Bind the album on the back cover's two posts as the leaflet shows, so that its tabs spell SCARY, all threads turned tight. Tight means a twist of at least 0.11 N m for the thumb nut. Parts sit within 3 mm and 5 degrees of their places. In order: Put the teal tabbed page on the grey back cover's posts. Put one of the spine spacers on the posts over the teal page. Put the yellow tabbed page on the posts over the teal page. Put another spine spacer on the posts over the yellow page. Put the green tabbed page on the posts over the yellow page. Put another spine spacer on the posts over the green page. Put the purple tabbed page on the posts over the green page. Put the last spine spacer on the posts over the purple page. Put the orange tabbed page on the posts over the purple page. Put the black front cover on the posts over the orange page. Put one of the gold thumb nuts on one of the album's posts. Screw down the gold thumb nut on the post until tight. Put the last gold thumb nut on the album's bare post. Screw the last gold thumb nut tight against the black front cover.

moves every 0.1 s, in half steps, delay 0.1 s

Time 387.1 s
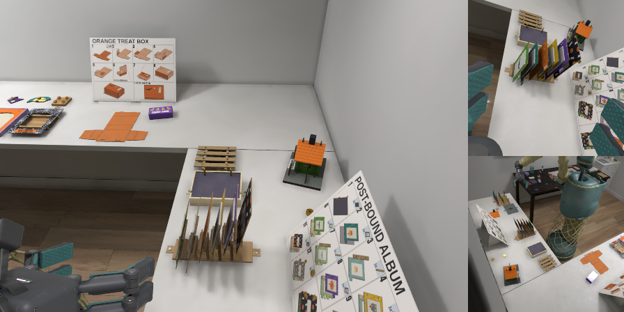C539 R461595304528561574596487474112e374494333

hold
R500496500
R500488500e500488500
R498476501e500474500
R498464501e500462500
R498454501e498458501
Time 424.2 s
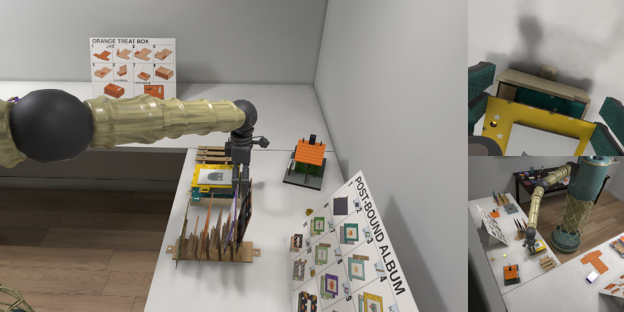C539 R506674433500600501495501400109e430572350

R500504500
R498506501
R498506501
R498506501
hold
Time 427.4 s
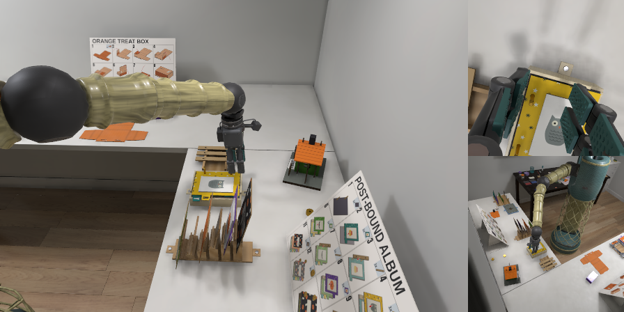C539 R500664446514599498494499400026e427560358

R444514591500498460500
R449522581501500462500
R457530569502500466500
R468540552500498476500
R482544534500498484500
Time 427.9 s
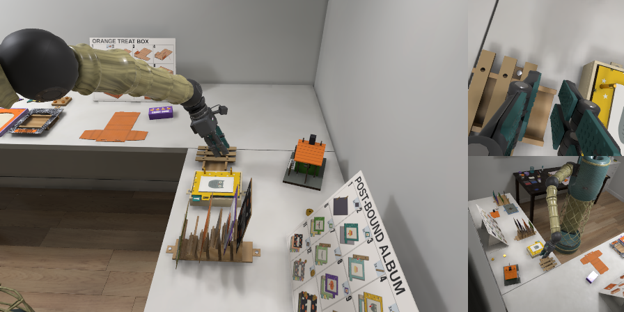C539 R487670468545589498494501400024e418557377

R493538519
R498524510
R497512503
hold
R500498500
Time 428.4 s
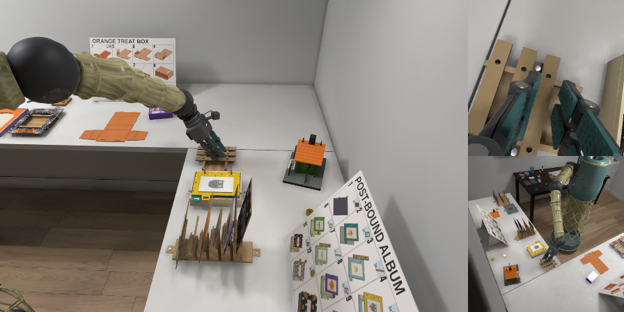C539 R485678472549587498495500400024e415562382

hold
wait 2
R500502500
R502506499
R502510499
R500510500
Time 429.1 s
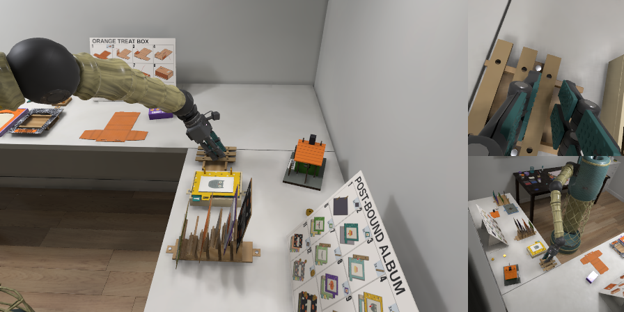C539 R485679472549587498495501400024e415563382

R500510500
R500510500
R498508501
hold
R500500500
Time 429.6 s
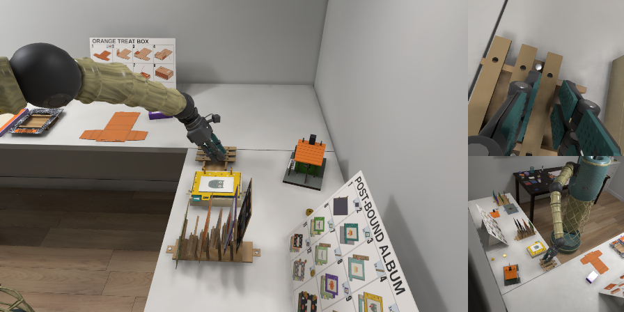C539 R485681472549587498495501400024e415565382

R499498498499500498488
hold
hold
hold
hold
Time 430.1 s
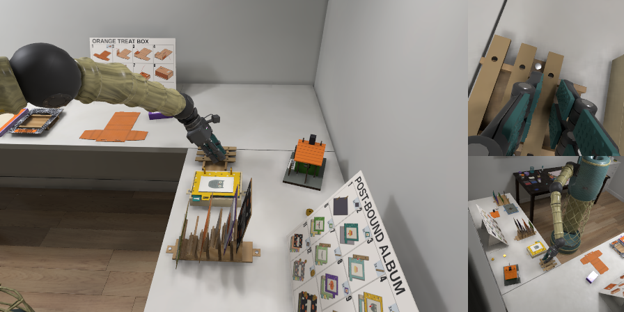C539 R485681472549587497495500400019e415565382

hold
R500468500500502500490
R502436493500502503500
R506420464498500507500
R508430430497498508500
R512450413497498508500
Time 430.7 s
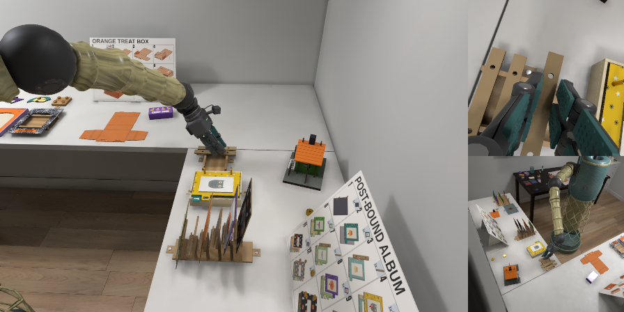C539 R486667465547588497495499400019e419551374

R514472412498498504500e528442431
R513492423500500497500
R510500441503502492500
R504506459502502493500
R502508475
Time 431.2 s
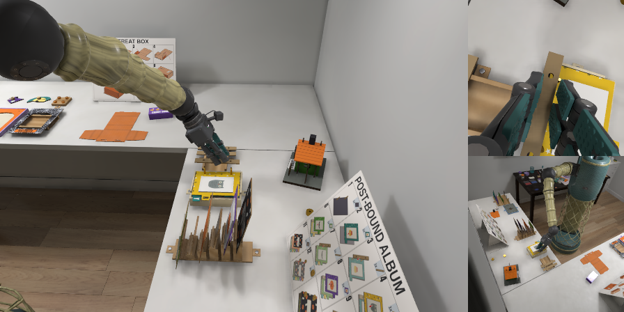C539 R489664447549587498495500400019e424540361

R500508487
hold
hold
hold
R497502500
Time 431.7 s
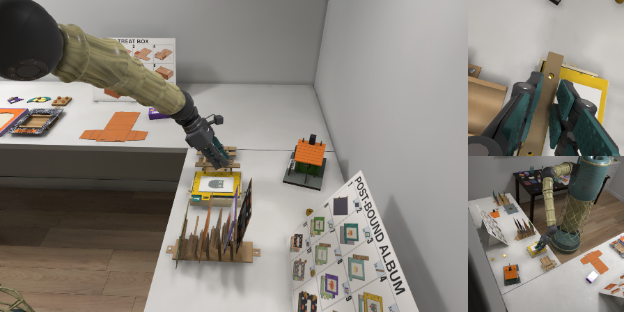C539 R489665445549587497495500400019e424540360

R500506500
R500510500
R498508501
R498508501
R500506500
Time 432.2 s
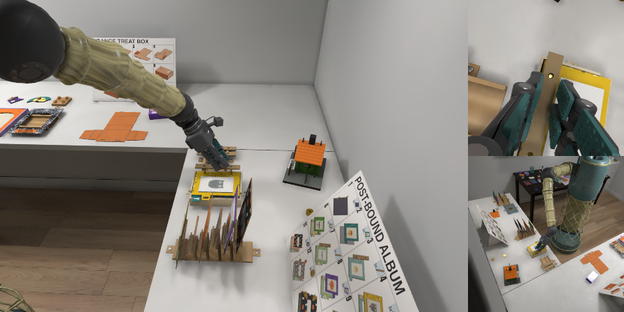C539 R489667445549587497495500400019e424542360

R500508500
R500508500
R498506501
R497502500
R497502500
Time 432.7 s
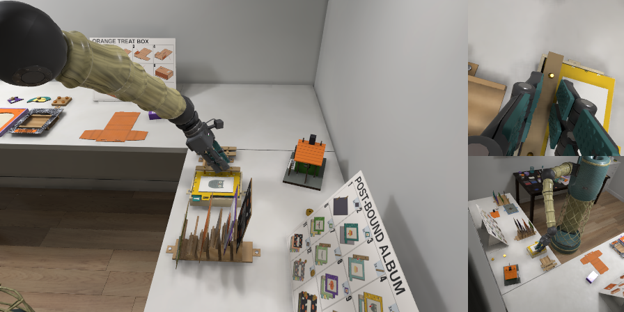C539 R489669445549587497495500400019e424543361

R500502500
R500506500
R500508500
R499510498
R499510498
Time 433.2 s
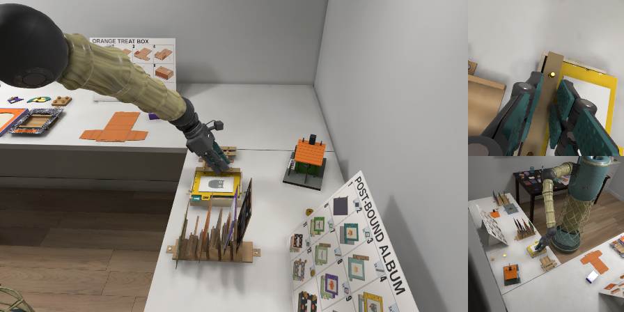C539 R489671445549587497495500400019e425545361

R498508501
R498504501
hold
hold
hold
R500498500500500500510
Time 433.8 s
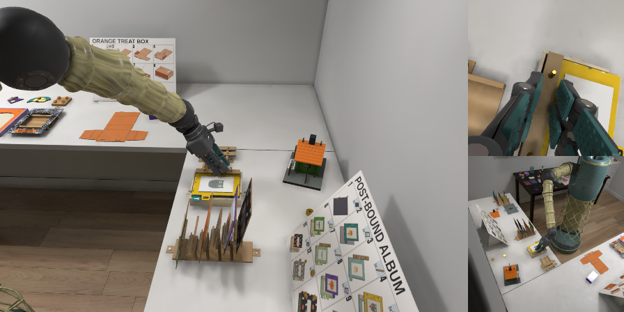C539 R489672445549587497495500400019e425545362

R500500500500500500507
hold
hold
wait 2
R499462498501500502540
R496426493501500502540
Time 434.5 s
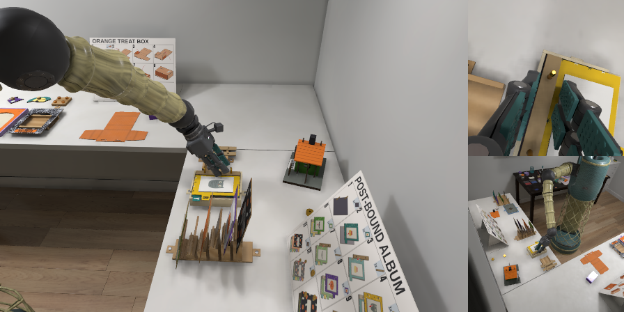C539 R489672445549587497495500400026e425544360

R484408466505492493540
R468414438508482485540
R462428416510476481540
R458446409513474478532e496410406
R458462412512478474500
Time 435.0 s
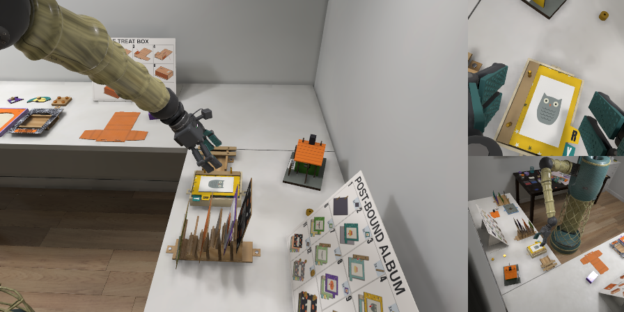C539 R483650431558580510509506401111e424518340

R456470419511484470500
R456476422510492465500
R451480418510502454500
R445482415510510447500e515530474
R439484408507518447500e512534505
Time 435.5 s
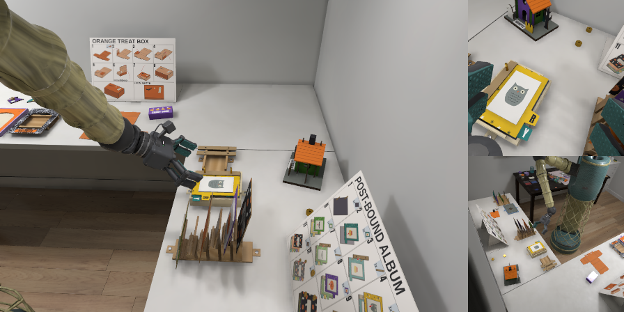C539 R470643409581555523520511403112e427518321

R439488399501524452500e511536522
R439494389494528463500e510536523
R456504390489528472500e510536515
R490522408489526481500e512542511
R523538435491520487500e513546510
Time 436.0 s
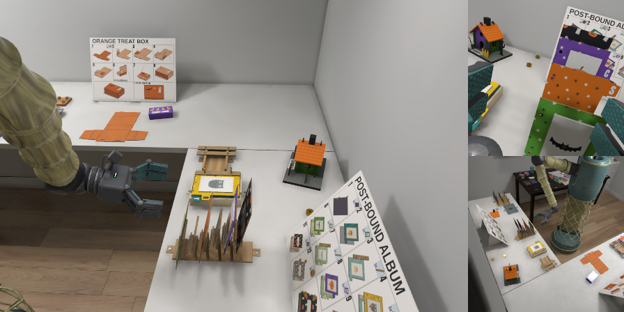C539 R456642381597525503502504400112e430527323

R546540468496512493500e511538506
R552532490
R540518497
R523510499499500498500
R510504499
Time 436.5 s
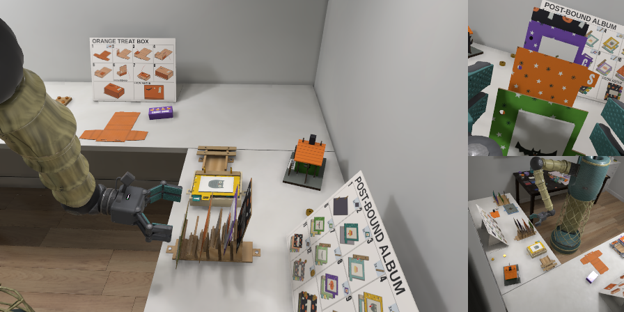C539 R467650375598521495495502400112e432533323

hold
hold
hold
hold
R503500500
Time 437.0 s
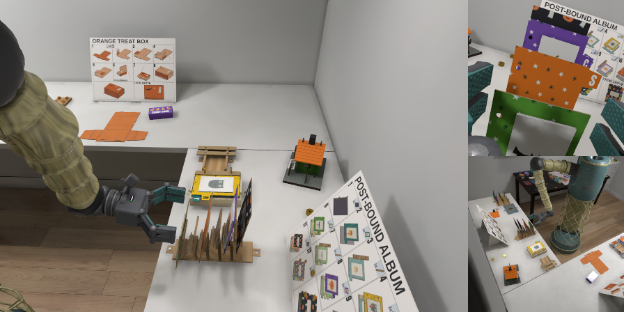C539 R468650375598520495495501400112e432533323

R508500501
R510500499
R508502501
R508502501
R508502501
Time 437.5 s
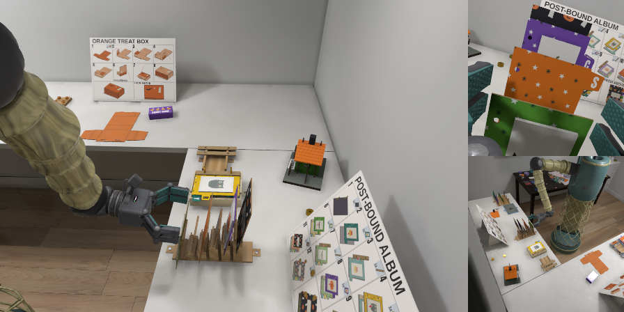C539 R470651375598520495495501400112e432534323

R507500499
R506500500
hold
hold
R500500500500500500491
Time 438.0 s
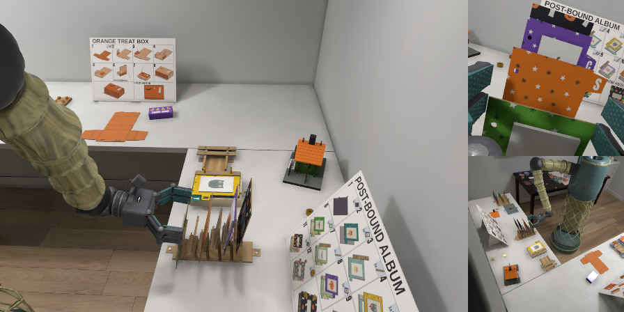C539 R472651375598520495495501400112e432534323

hold
hold
hold
hold
R500500500500500500490
hold
